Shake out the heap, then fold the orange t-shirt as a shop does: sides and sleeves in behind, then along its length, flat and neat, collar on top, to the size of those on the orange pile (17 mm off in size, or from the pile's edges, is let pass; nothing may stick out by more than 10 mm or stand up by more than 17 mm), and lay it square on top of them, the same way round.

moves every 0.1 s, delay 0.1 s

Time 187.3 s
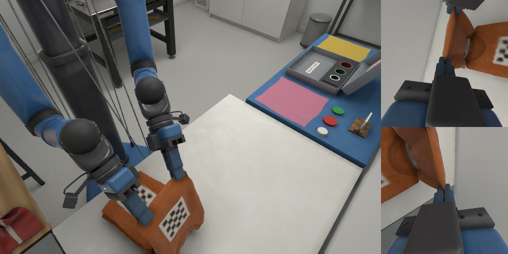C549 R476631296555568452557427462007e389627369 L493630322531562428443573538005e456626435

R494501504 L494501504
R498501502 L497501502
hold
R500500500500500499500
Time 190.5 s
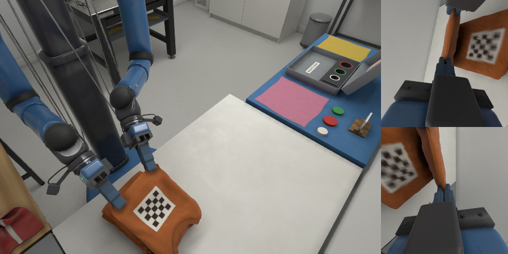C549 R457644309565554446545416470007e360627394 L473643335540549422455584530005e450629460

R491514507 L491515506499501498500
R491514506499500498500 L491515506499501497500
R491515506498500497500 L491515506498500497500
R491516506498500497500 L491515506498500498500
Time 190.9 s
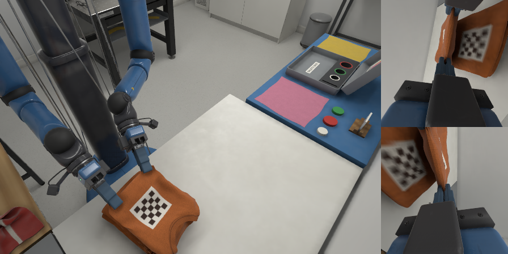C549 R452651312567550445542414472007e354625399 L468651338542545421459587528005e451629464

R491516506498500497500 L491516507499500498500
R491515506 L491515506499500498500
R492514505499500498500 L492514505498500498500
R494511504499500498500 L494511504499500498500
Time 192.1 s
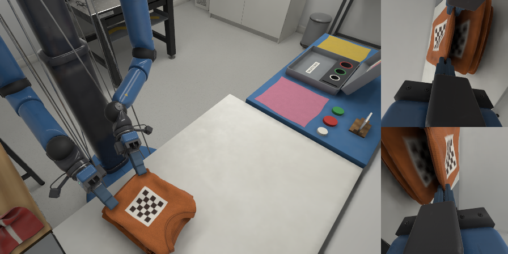C549 R446662316569544443537410476007e350622405 L463661342544540419463590524005e452629467

R505499496 L505499496 B493499500
R506499495 L507499494 B491499500
R508500494 L508499493 B489499500
R510500492 L510499493500500499500 B487499500
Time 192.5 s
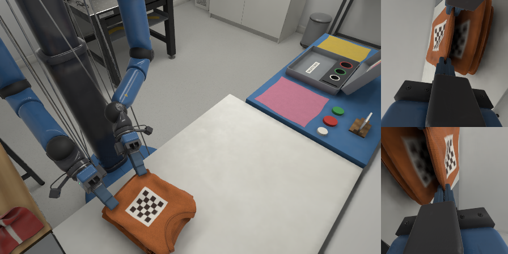C549 R447662316569544443537410476007e349623405 L463662342544540420463590524005e449629468

R511499491 L511500492 B486499500
R510500491 L511500491 B486498500
R510500491 L510499491 B486498500
R510499491 L510499492 B486499500
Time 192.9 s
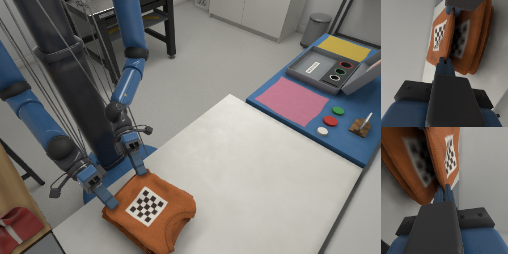C549 R447662316569544443537410476007e349625404 L463661342544540420464590524005e444629468

R510499493 L509499493 B488499500
R509499494 L509500494 B490499500
R507500495 L507500495 B491499500
R504501496 L505500496 B493499500
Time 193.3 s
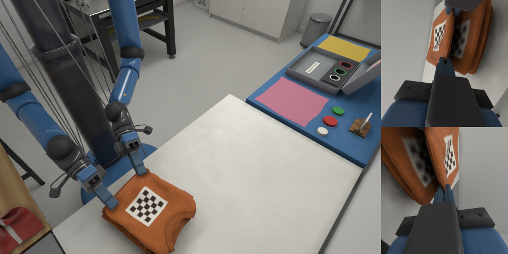C549 R447661316569544443536410476007e348627404 L463661342544540420464590524005e439629469

R502500498 L502500498
hold
L501500500
hold
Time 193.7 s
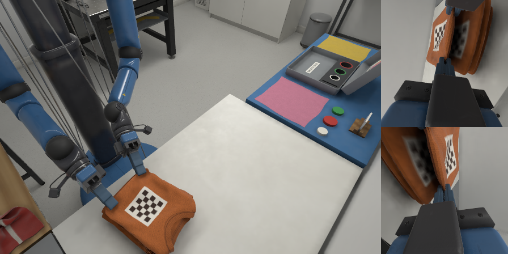C549 R446662316569544443537410476007e348627404 L462661342544540420464590524005e438629469

hold
hold
hold
hold
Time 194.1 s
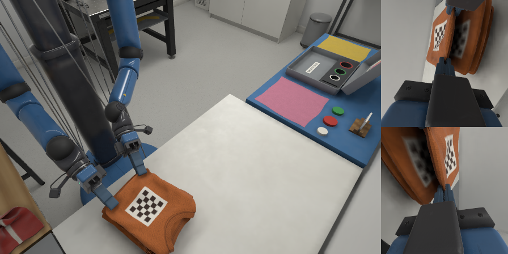C549 R446662316569544443537410476007e348627404 L463661342544540420464590524005e438629469

hold
R500501500 L500501500499500499500
R500502500 L500503500498500498500
R499502500499500499500 L500505501498500496500
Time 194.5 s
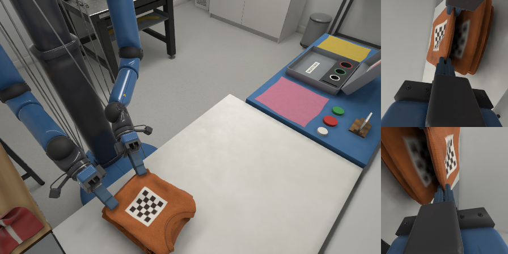C549 R446662316569544443537410476007e348627404 L463662342545539419464590524005e438629469

R498502501499500498500 L499506501497500494500
R498503501499500498500 L498506501496500494500
R498504501499500498500 L498505501496500494500
R497503501499500498500 L497504502496500494500
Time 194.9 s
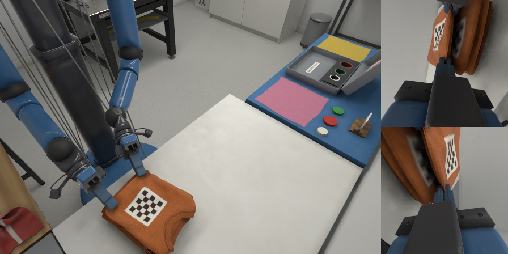C549 R446663316571541442535409477007e347627404 L462664342547531418472594519005e438629469

R495502502499500498500 L496502502496500494500
R494501503498500498500 L494502503496500494500
R493501504 L493501504496500495500
R494500503499500499500 L495499503498500497500
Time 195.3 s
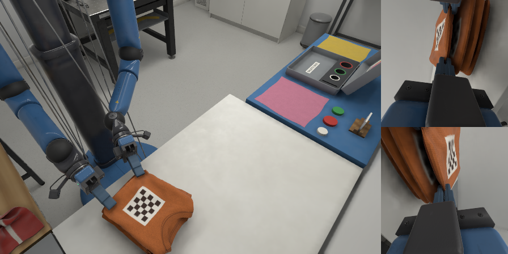C549 R444664317572538442532408479007e346626406 L460666343550521416480597513005e438629469

R497499502 L497499502499500498500
hold
R500500500500500499500
R500500500
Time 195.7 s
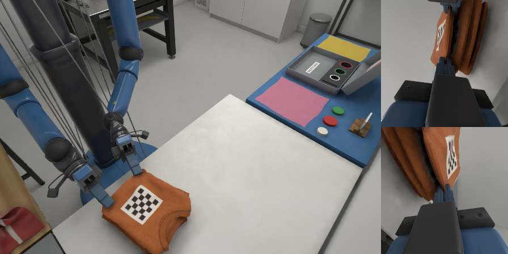C549 R442664318572538442532407479007e345626408 L459665344550519416483598512005e438629469

hold
hold
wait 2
R501500501 L501500502
R502499503 L501500503
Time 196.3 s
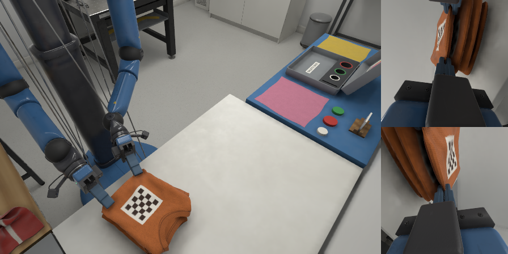C549 R442664318572537442531407479007e345626408 L459665344550519416483598512005e438629469

R501499502
hold
hold
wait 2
R500499501500500500515 L500498501500500500517
